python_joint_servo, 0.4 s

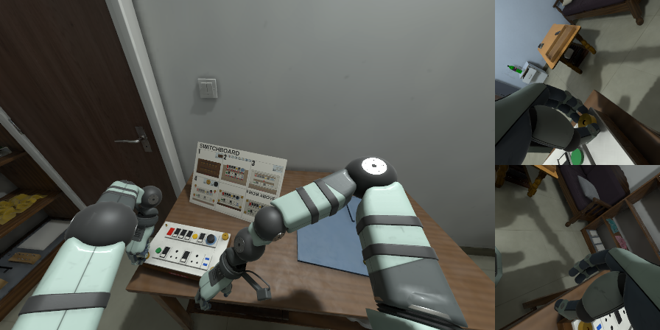R joints 113 29 67 132 31 -4 -82, 300 16 880, -1 0 -100, -12 99 0, 35, tips 13 16 105, 20 63 106, 5 63 105, -8 34 55. L joints 108 -12 -34 58 -73 -76 -150, 494 239 846, 1 -1 -100, 87 -49 1, 19, tips 20 -25 104, 20 -58 106, 4 -56 106, -9 -36 47. Torso joints 663. Base. Camera 139 -23 1412, 78 -21 -59, -26 -97 0
right.servo_j([1.974, 0.504, 1.171, 2.310, 0.545, -0.070, -1.436])
right.gripper.move(0.035)
right.move_thumb(0.013, 0.016, 0.105)
right.move_index(0.020, 0.063, 0.106)
right.move_middle(0.005, 0.063, 0.105)
right.move_ring(-0.008, 0.034, 0.055)
left.servo_j([1.884, -0.205, -0.586, 1.006, -1.281, -1.331, -2.625])
left.gripper.move(0.019)
left.move_thumb(0.020, -0.025, 0.104)
left.move_index(0.020, -0.058, 0.106)
left.move_middle(0.004, -0.056, 0.106)
left.move_ring(-0.009, -0.036, 0.047)
torso.move(0.663)
base.move(0.000, 0.000, 0.000)

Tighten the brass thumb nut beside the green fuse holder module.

right.servo_j([1.975, 0.504, 1.172, 2.311, 0.545, -0.070, -1.435])
left.servo_j([1.883, -0.206, -0.589, 1.006, -1.280, -1.328, -2.625])
left.gripper.move(0.033)
left.move_thumb(0.014, -0.018, 0.105)
left.move_index(0.019, -0.062, 0.105)
left.move_middle(0.005, -0.062, 0.105)
left.move_ring(-0.009, -0.034, 0.053)
